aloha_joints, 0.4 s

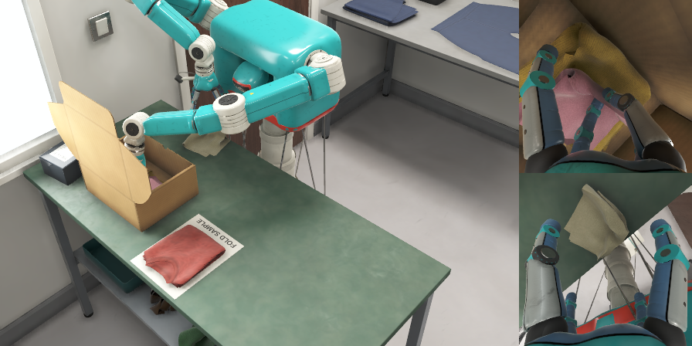R joints 123 41 -103 143 -80 53 112, 225 -100 149, 0 1 -100, -100 -9 0, 126, tips 0 -73 123, 73 0 123, 0 73 123, -73 0 123. L joints 89 5 -83 42 -104 68 63, 611 -21 58, 33 0 -94, 94 9 33, 0, tips 0 4 125, 75 0 122, 0 -9 126, -77 0 122. Torso joints 417. Base. Camera 1192 1290 1257, -50 -58 -64, -74 67 -3
[1.554, 0.094, -1.453, 0.734, -1.814, 1.182, 1.103, 0.00, 0.000, 0.004, 0.125, 0.075, 0.000, 0.122, 0.000, -0.009, 0.126, -0.077, 0.000, 0.122, 2.144, 0.712, -1.791, 2.491, -1.398, 0.918, 1.956, 1.00, 0.000, -0.073, 0.123, 0.073, 0.000, 0.123, 0.000, 0.073, 0.123, -0.073, 0.000, 0.123, 0.417, 0.000, 0.000, 0.000]

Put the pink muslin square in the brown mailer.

[1.555, 0.080, -1.450, 0.704, -1.809, 1.178, 1.085, 0.00, 0.000, 0.015, 0.121, 0.089, 0.000, 0.114, 0.000, -0.013, 0.119, -0.091, 0.000, 0.113, 2.144, 0.712, -1.791, 2.491, -1.398, 0.918, 1.956, 1.00, 0.000, -0.073, 0.123, 0.072, 0.000, 0.123, 0.000, 0.073, 0.122, -0.072, 0.000, 0.123, 0.417, 0.000, 0.000, 0.000]
